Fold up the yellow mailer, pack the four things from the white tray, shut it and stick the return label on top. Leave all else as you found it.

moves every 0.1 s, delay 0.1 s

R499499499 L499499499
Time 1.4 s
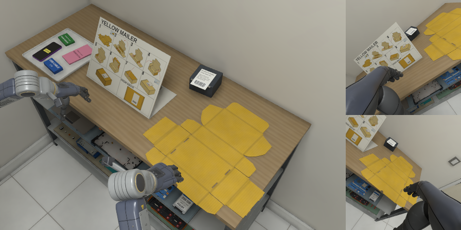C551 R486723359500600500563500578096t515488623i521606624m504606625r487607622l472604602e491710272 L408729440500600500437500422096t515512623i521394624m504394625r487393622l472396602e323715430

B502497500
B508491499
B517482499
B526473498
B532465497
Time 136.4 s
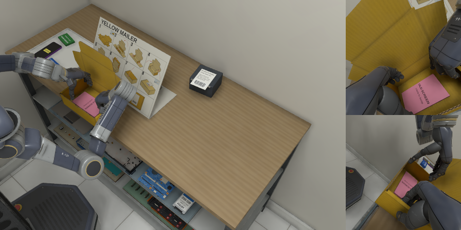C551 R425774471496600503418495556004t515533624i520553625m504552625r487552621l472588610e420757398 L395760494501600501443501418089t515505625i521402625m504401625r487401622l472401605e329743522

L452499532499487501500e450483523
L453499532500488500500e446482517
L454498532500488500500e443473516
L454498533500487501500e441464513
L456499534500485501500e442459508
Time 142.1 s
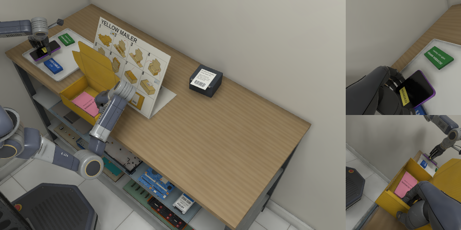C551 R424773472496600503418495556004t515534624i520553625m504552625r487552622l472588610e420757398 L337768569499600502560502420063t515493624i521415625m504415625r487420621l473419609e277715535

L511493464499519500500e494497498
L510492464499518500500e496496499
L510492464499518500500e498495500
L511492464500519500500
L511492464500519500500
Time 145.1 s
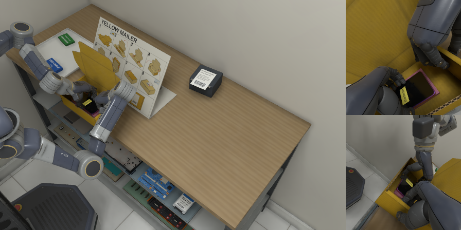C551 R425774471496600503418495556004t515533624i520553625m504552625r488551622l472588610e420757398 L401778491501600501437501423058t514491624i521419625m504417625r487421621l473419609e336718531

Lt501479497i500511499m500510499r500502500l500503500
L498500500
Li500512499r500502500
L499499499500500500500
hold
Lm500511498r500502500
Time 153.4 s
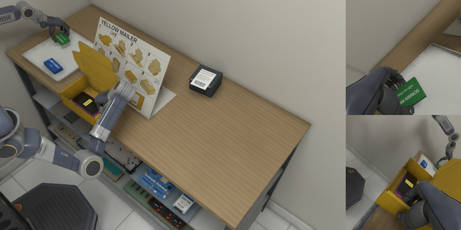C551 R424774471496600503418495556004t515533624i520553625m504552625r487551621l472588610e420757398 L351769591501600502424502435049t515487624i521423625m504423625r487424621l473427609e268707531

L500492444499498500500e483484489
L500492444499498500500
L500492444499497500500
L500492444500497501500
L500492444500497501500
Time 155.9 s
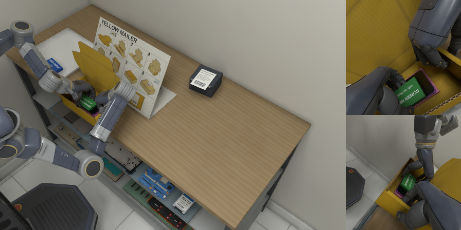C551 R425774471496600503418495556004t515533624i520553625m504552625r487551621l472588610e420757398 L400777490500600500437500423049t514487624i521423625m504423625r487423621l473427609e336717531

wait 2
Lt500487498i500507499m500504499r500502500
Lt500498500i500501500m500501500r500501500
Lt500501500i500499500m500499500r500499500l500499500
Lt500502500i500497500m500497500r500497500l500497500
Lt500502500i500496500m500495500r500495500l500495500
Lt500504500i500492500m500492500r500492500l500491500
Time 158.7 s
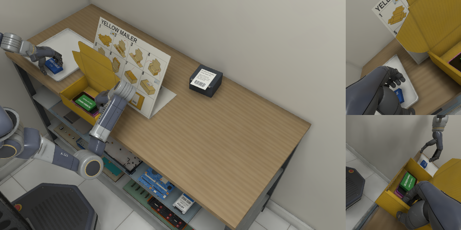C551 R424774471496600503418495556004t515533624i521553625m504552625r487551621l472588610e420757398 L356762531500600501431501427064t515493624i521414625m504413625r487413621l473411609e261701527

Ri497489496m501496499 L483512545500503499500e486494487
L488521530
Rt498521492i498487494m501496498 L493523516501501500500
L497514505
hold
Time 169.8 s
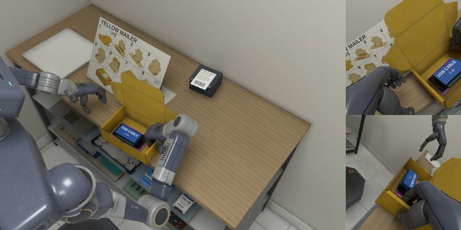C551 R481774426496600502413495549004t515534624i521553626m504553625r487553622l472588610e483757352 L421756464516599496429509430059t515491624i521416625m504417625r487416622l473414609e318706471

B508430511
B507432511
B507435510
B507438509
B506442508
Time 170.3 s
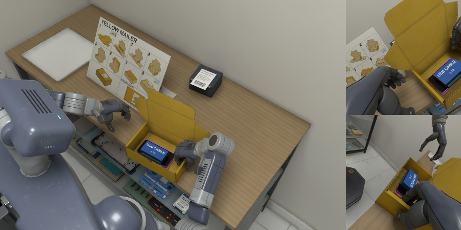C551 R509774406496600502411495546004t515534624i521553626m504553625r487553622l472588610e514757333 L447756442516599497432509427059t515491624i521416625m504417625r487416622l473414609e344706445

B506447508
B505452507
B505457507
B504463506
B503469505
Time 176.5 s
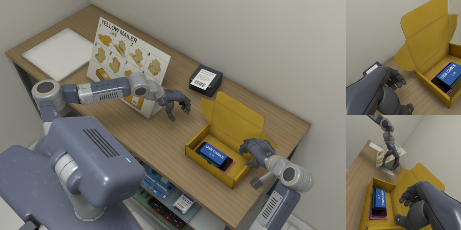C551 R559741396482592535466461586026t515526624i521567625m504567625r487568621l472570609e549756312 L503752451521596483417509444047t515484624i521422625m504422625r487421622l473420609e393705431

R498481492510513509500
R498481493510513508500
R498482494510513508500
R499482495509513508500
R502481499505514509500
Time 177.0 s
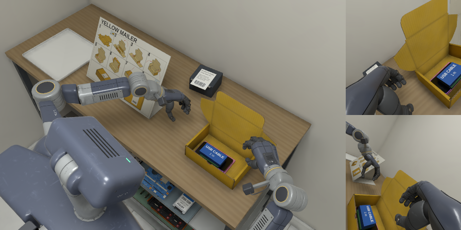C551 R558730394479580556495442581026t515526624i521567625m504567625r487568621l472570609e541763307 L503752451521596483417509444047t515484624i521422625m504422625r487421622l473420609e393705431

R504480505501514511500
R508481513495512511500
R510484518490510511500
R512485519488510511500
R512485519488509510500
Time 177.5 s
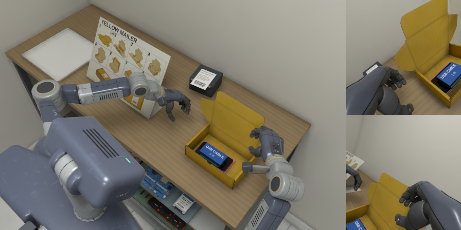C551 R562721400477580555525450583026t515526624i521567625m504567625r487568621l472570609e545759312 L503752451521596483417509444047t515484624i521422625m504422625r487421622l473420609e393705431

R512485519488509510500
R512485520488509510500 L499499499500501500500
R512485520488509510500 L502498504498502499500
R512485520488509510500 L506497510496502498500
R513485520488509510500 L509497515495503497500
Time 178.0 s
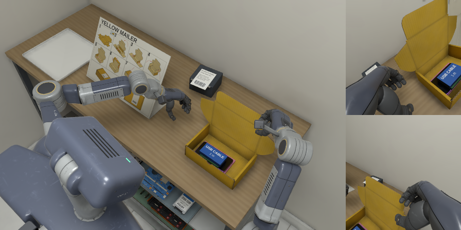C551 R569713410468586540546478586026t515526624i521567625m504567625r487568621l472570609e557741325 L504751453522596481416508446047t515484624i521422625m504422625r487421622l473420609e394706431

R510487520489509510500 L511496518494504496500
R497496525491507508500 L512496519493505496500
R484506530494505506500 L513496519493505496500e524510505
R480517526497503503500 L512496519493504496500
R481525517 L511495518493504496500
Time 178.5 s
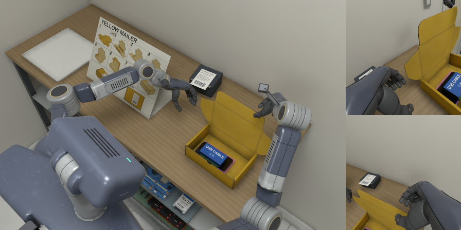C551 R567712424459586529558501581026t515526624i521567625m504567625r487568621l472570609e558726337 L511749463526591467413508452047t515484624i521422625m504422625r487421622l473420609e403712433

R487530509 L510496515495503496500
R493529504e494519493 L508497510496502497500
R496518500 L504498504
hold
L500499499
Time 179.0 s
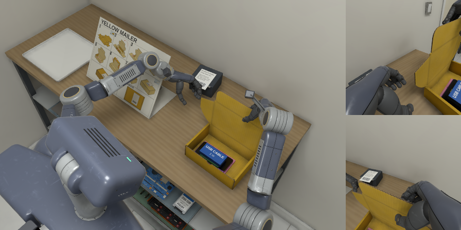C551 R563725429459586529559501581026t515526624i521567625m504567625r487568621l472570609e554734336 L515748469529586459411508455047t515484624i521422625m504422625r487421622l473420609e413715435

R500499499 L499499499500500500500
L500499499
hold
hold
hold
R500499498
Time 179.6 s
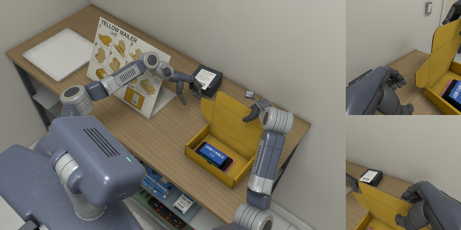C551 R563725429459586529559501581026t515526624i521567625m504567625r487568621l472570609e554734336 L515748469529586459411508455047t515484624i521422625m504422625r487421622l473420609e413715435

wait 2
R500500498t500504500i500496500m500497500r500496500l500496500 L503499495
Rt500505500m500496500l500495500 L506499492
Ri500495500m500496500r500496500l500495500 L508500491
R500499498t500504500i500495500m500496500r500496500l500495500 L508500491
Rt500504500i500495500m500496500r500496500l500496500 L508499490
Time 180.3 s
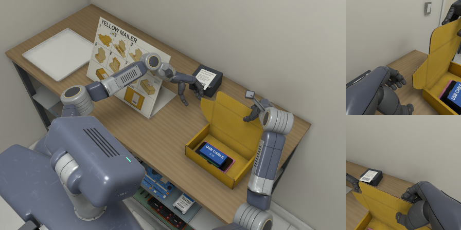C551 R563725428459586529559501581019t515530624i521563625m504564625r487565621l472566609e554734336 L517748467529586459411508455047t515484624i521422625m504422625r487421622l473420609e414715435

Rt500504500i500495500m500496500r500496500l501496500 L508499490e505497501
Rt500504500i500495500m500496500r500496500l501496500 L508499491
Rt500504500i500495500m500495500r500496500l500496500 L506499491501500499500
Rt500505500i500494500m500495500r500495500l500496500 L497501484503497496500
Rt500505500i500495500m500495500r500495500l500496500 L488502477504493492500
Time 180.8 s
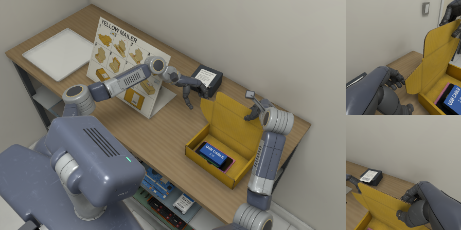C551 R563725428459586529559500581005t515536624i521555626m504557625r487558621l473559609e554734336 L522748463529586459411509455047t515484624i521422625m504422625r487421622l473420609e415714435

Rt499500500i500499499m500495500r500495500l500496500 L485502475506491489500e459514489
Rt500510496i499493497m500499499r500493500l500494500 L489503477508491488500
Rt502521491i499489495m501498498 L494504479509490488500
Rt504530486i498486494m501496497r501496498 L498504479510490489500
Rt504528487m501495497r501494497 L501503480510492492500i500502500e488514490
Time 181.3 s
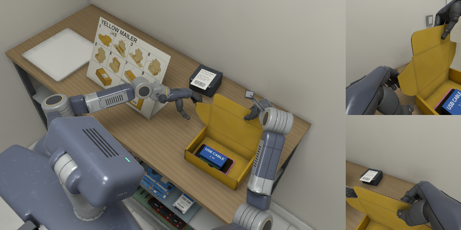C551 R562725428459586529559501581000t515538624i521552625m504553625r487551622l472551609e554734336 L517750453551583477423531444047t515484624i521421625m504422625r487421622l473420609e395721429

Rt504528487i499486494l501498499 L503502481509493494500e497535485
Rr501495498l502497499 L504502483509492495500e504553477
Rr502494498 L505503484511491495500i501502500
Ri499487494 L508504483513489494500
L510504483514489494500i501502500
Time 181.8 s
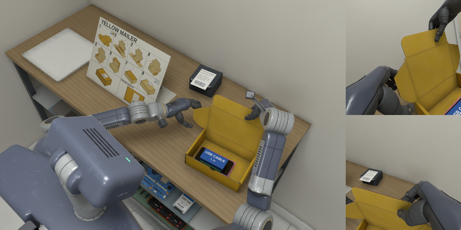C551 R563725428459586529558500581000t515539624i522551625m505552624r487551622l472552610e554734336 L519751445563577501438551440047t515484624i520422625m504422625r487421622l473420609e393741418

L512504483515490496500
L514505485516491497500
Rt504528487m500497499r501494497 L516505487516491498500i502499500
L518506489516491498500i502497500
L520506491515491499500i503496501
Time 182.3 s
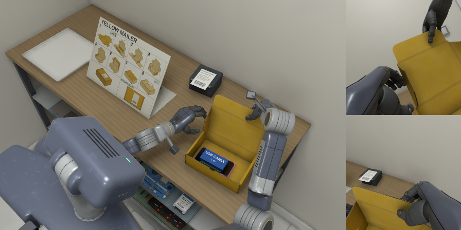C551 R564724428459587529559500581000t515539624i524551625m505552624r488551622l472552609e555734336 L524751440567566534455572447045t515484624i520426625m504422625r487421622l473420609e408768390

L521508494515491499500i503494501
L522509498514491499500
L524508504511491500500i501495500
R498499500 L524504510508491500500
L515500508505495500500
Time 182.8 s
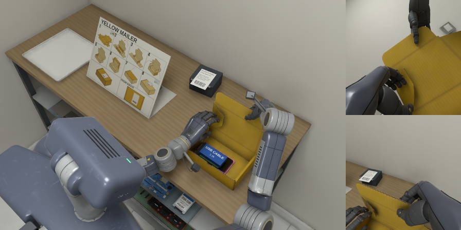C551 R563725428459586529559500581000t516539624i524552625m505552624r488550622l473550609e554734336 L536754439560553560465585461046t515484624i522423625m504422625r487421622l473420609e422772381

Rt503528487i495484493r500497498 Li500496501
hold
Li499497501
hold
Li499499500
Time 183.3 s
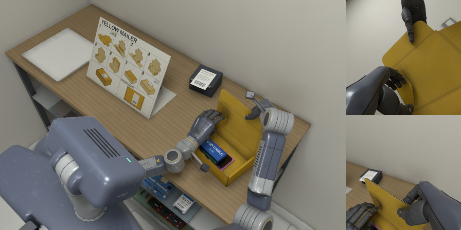C551 R563725428459586530559500581000t515540624i516553626m505552624r488548620l473549609e554734336 L540754441557550565467587463048t515484624i522421626m504422625r487421622l473420609e426771386

Rt503516494i503488496m500498499r500499500 L497500501499501501500t500493500i500507500m500507500r500507500l500506500
Rt500503499i501498499m500499500r500499500 L491496501497506503500t500488500i500513499m500512500r500512500l500511500
Rt500499500i499501500m500501500r500501500l500501500 L485490500495509505500t500489500i500513499m500512500r500512500l500511500
Rt499498500i498502500m500503500r500503500l500503500 L481483497493510506500t500494499i500504499m500501499r500506500l500506500
R500499498500501499500t500497500i498503500m500504500r500505500l500504500 L480479494492509508500t501485496i500507498m500503498r500502500l500503500e484491524
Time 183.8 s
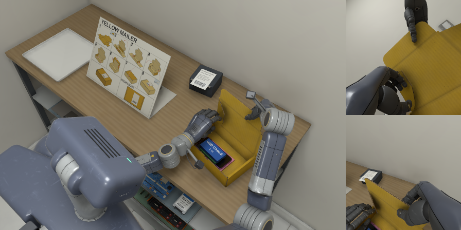C551 R563725428459586530559500581000t515538624i517555626m505552624r487548621l474549609e554734336 L537752441560555559460584462026t515474624i521433625m504433625r487432622l473430609e423771385

R507495488501505499500t500495499i498510500m500507500r500508500l499508500 L481473491491506511500t502477492i499512497m500506498e489483540
R515491475501509499500t500486500i501514499m500514501r500517501l498517501 L482469487489503514500t503477491i499513496m500508498e500475550
R523489464502510498500t500480500i502520500m500517501r500519501l499521501 L490469489488502515500t502486495e513466557
R528492459502510498500i502514499l499517501 L500470495489502515500t498518506i501492503m500497502e524458557
R530501459501507499500i503508500m500510500r500511500l500512500 L507471502489502515500e531452551
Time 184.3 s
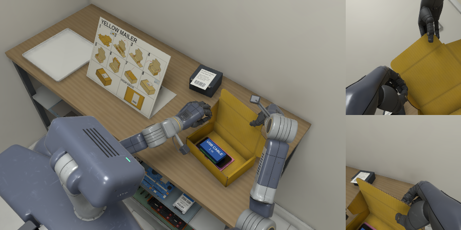C551 R569721419465587535567497574029t515525624i517569625m504568625r487566621l472568610e556737331 L527738437551575541441566453000t517452618i520443622m504440623r487434622l473433609e420761405

R530511462500502500500r500508500 L510473505489502515500e534450541
R527522465500496500500i502501500l501504499 L511473506489502515500e534450532
R524529469501492499500 L511473506489502515500e534450524
R519536475502488499500 L511473506489502515500
R514541481502485498500 L512473507489502515500
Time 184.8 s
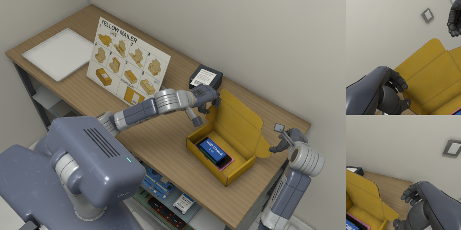C551 R585729400466586537568495573047t515516624i520577625m504578625r487578621l473580609e557745317 L532725439528593522424536445020t515471624i521436625m504436625r487434622l473433609e437735426

R511540486502485498500 L514472507490502514500
R508533489502487499500i501500500 L517473507491502514500
R504519493501492499500 L527478506496501512500
R501506497 L537485504503500509500
R499500499 L531502501506499505500
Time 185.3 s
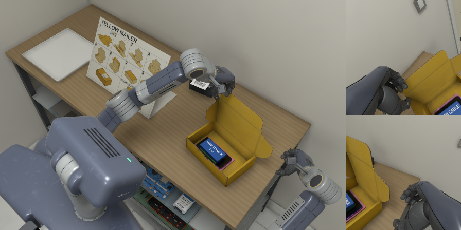C551 R591748393459586531549491587047t515516624i521577625m504578625r487578621l473581609e554752310 L541711442502600505417505444021t515471624i521435625m504436625r487434622l473433609e456709427

L517520499505499503500
L507530498504500502500
L503530498504500501500
L501519498e498511500
Le498502501
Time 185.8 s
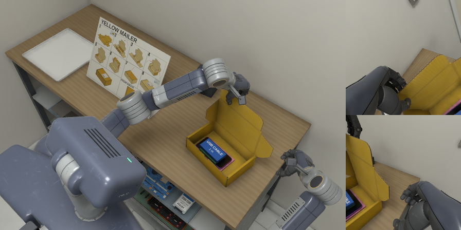C551 R591748393460586531548491587047t515516624i521577625m504578625r487578621l473581609e554752310 L551720442494599513417503444021t515471624i521435625m504436625r487434622l473433609e464709423

L499500499
hold
hold
hold
R499499501 L498500501
R498499501
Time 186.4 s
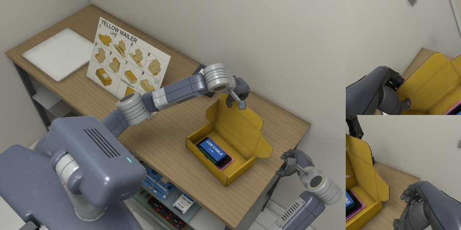C551 R591748393460586531548491587047t515516624i521577625m504578625r487578621l473581609e554752310 L551722441495599514417503444021t515471624i521435625m504436625r487434622l473433609e463710423

L498499501
hold
hold
hold
R495499504 Lt500496500i500505500m500505500r500505500l500505500
R492499507
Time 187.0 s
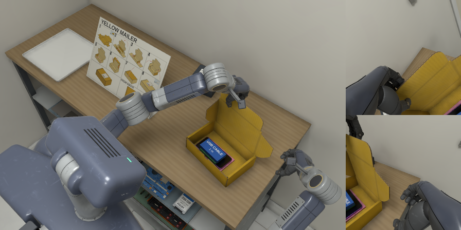C551 R591748393460586531548491587047t515516624i521577625m504578625r487578621l473581609e554752310 L551722442495599514417503444021t515471624i521435625m504436625r487434622l473433609e463710423

R490499509 Lt500496500i500506500m500505500r500505500l500506500
R490499510 Lt500497500i500506500m500505500r500505500l500506500
R490499510 Lt500497500i500506500m500505500r500505500l500506500
R490499509 Lt500497500i500506499m500505500r500505500l500506500
R490499509 Lt500497500i500506499m500505500r500505500l500505500
